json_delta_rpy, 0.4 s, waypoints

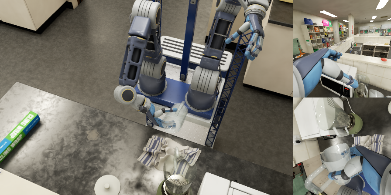R 518 81 1325, -42 91 -3, 31 12 -94, 66, tips 14 2 104, 17 81 105, 3 80 105, -11 78 102. L 395 229 1638, 67 -41 -62, -67 -70 -25, 81, tips 13 10 103, 18 -89 104, 3 -89 105, -11 -90 102. Camera 1108 218 2234, -56 -24 -79, -38 92 -1

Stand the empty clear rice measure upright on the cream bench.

{"right": {"position": {"x": -0.9, "y": -131.0, "z": -72.1}, "rotation": {"roll": -7.6, "pitch": -20.0, "yaw": -8.3}, "grip": 0.64, "thumb": {"thumb_x": 2.5, "thumb_y": 49.6, "thumb_z": -14.0}, "index": {"index_x": 0.0, "index_y": -30.3, "index_z": -1.8}, "middle": {"middle_x": 0.6, "middle_y": -17.0, "middle_z": -1.9}, "ring": {"ring_x": 0.6, "ring_y": -7.1, "ring_z": 0.4}}, "left": {"position": {"x": -0.1, "y": -0.1, "z": 0.1}, "rotation": {"roll": 0.0, "pitch": -0.1, "yaw": 0.0}}}
